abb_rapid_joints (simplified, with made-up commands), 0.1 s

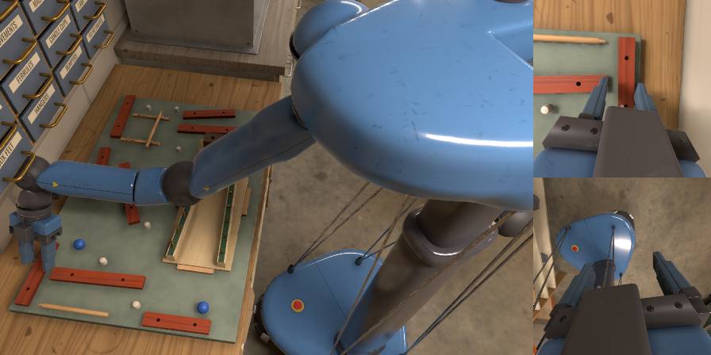R joints 4 -40 142 0 -102 0, 196 -223 2, 0 0 -100, -7 -100 0, 94. L joints 65 40 59 -29 -91 73, 235 813 63, -39 31 -87, 62 78 0, 45. Torso joints 645. Base. Camera -338 521 930, 55 -27 -79, -39 -92 4
T_ROB_R: MoveAbsJ [3.6,-39.7,141.6,-0.1,-101.7,0.4], v10, fine, tool0;
T_ROB_R: g_MoveTo 94.0;
T_ROB_L: MoveAbsJ [65.4,40.1,58.7,-28.8,-90.9,73.4], v10, fine, tool0;
T_ROB_L: g_MoveTo 44.9;
Set_torso [645.0];
Set_base [0.0,0.0,0.0];

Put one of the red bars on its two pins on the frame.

T_ROB_R: MoveAbsJ [3.8,-39.7,141.6,-0.1,-101.7,0.3], v10, fine, tool0;
T_ROB_L: MoveAbsJ [66.4,46.0,46.5,-29.8,-88.4,82.8], v500, fine, tool0;
Set_base [0.1,0.0,0.0];
